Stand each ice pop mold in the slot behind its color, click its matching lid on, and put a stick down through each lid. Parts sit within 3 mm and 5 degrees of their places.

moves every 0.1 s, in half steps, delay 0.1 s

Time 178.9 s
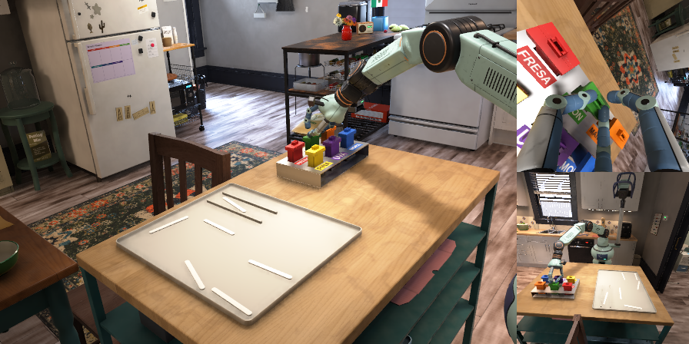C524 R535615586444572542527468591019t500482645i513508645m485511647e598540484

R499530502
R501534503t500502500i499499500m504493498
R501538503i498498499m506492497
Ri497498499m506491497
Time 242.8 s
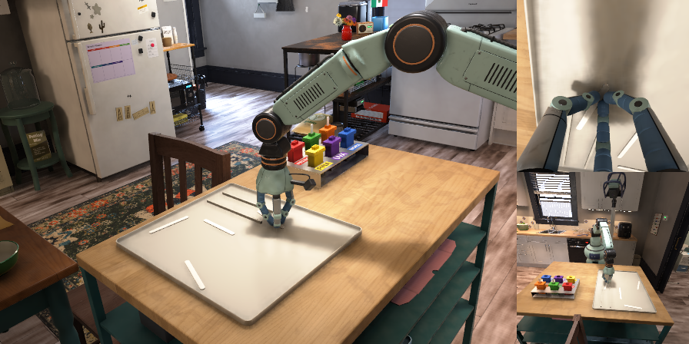C524 R503641490498600501417499444005t500486646i509505646m494504647e571533458

Rt500527483i468482472m529482471
R503504499t500528481i466480467m532480466
R501492498
R500476500t500527481
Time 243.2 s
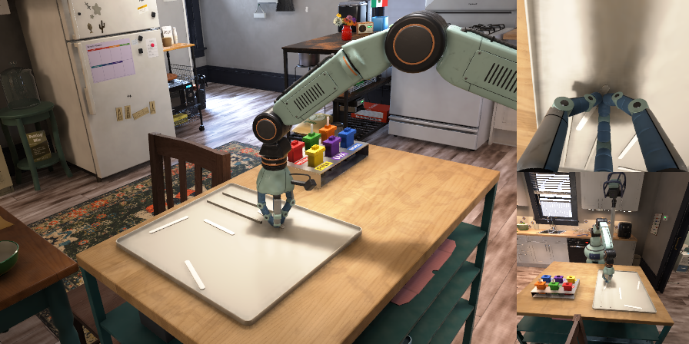C524 R503641490499600501417499444000t500490645i506505645m496505646e571533458

R500456500
R500454500
R500462500
R500476500
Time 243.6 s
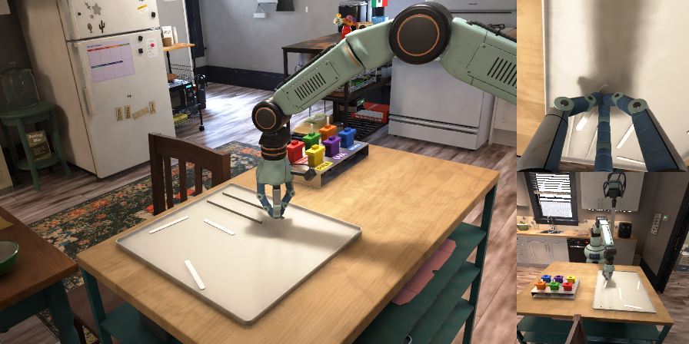C524 R503633490498600501417499444000t500490645i506505645m496505646e573529457

R500486500
R500494500
hold
hold
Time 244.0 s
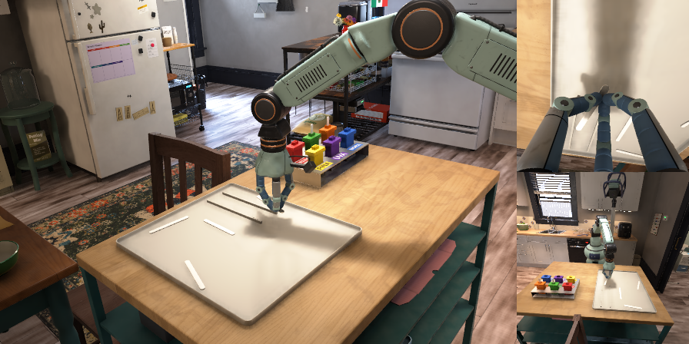C524 R503630490499600501417499444000t500490645i506505645m496505646e573527457

R507476520503514506500
R514454543508532514500
R519450555513546522500
R520456561513556529500
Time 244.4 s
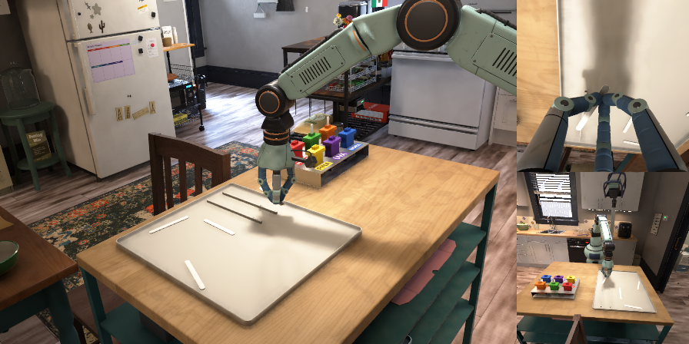C524 R504625494494600504411496454000t500490645i506505645m496505646e577522458

R518460560511558532500
R517466554509556533500
R517470550505556535500
R517470547504556537500
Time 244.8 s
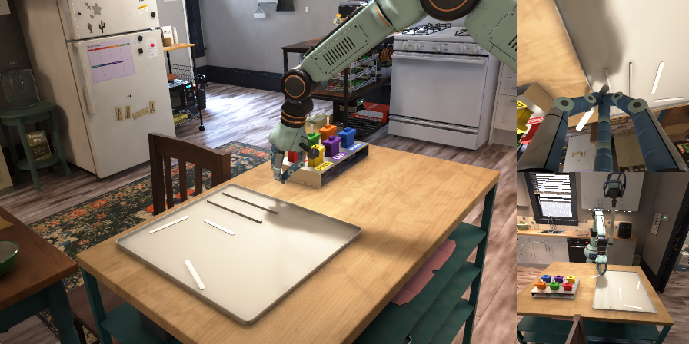C524 R508616508476595518403477493000t500490645i506505645m496505646e586511458

R517470547500554539500
R515472546498552543500
R515474546495552544500
R514474543492548544500
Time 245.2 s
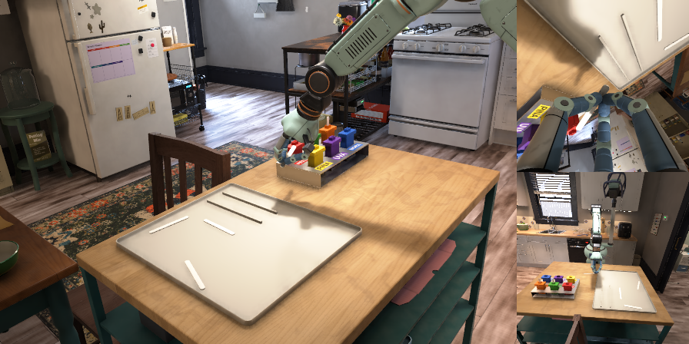C524 R511609518459585532419450531000t500490645i506505645m496505646e594504459

R513476540491542543500
R514480536491536539500
R513480538491534539500
R513480538488532544500
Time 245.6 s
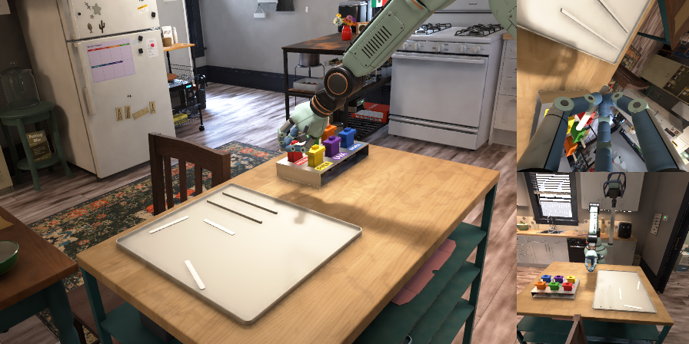C524 R513604527446572543453432556000t500490645i506505645m496505646e598502460

R513478540485532549500
R512476542483534553500
R514478543480532553500
R514478543480526553500
